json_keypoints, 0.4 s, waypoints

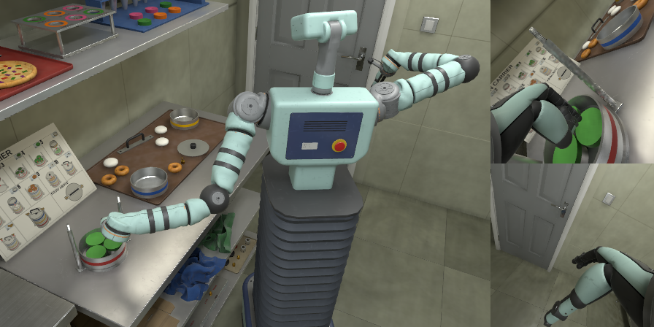R 456 -383 1169, 22 27 -94, 77 -63 0, 81, tips 13 -10 103, 18 89 104, 3 90 105. L -187 680 931, 17 12 -98, -80 -56 -21, 0, tips 17 -38 67, 14 -40 105, 5 -37 62. Base. Camera -1141 365 1884, 81 -9 -57, -9 -100 4
{"right": {"points": [429.7, -415.4, 1282.0, 417.0, -351.6, 1169.3, 494.7, -415.4, 1169.2], "thumb": [12.6, -10.3, 103.3], "index": [17.8, 89.0, 104.3], "middle": [3.4, 89.6, 105.3]}, "left": {"points": [-207.6, 665.6, 1048.6, -194.8, 674.1, 929.2, -178.8, 685.3, 933.4], "thumb": [17.4, -37.6, 67.3], "index": [14.4, -40.1, 104.6], "middle": [5.3, -36.6, 62.1]}, "base": [0.0, 0.0, 0.000]}

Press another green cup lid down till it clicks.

{"right": {"points": [429.8, -415.7, 1281.9, 416.9, -351.8, 1169.2, 494.6, -415.7, 1169.0]}, "left": {"points": [-230.8, 688.3, 1061.3, -220.0, 698.0, 941.7, -206.5, 712.2, 945.8], "thumb": [17.3, -37.6, 67.2], "index": [13.7, -40.2, 104.6], "middle": [5.2, -36.6, 62.0]}, "base": [-0.1, 0.0, 0.000]}
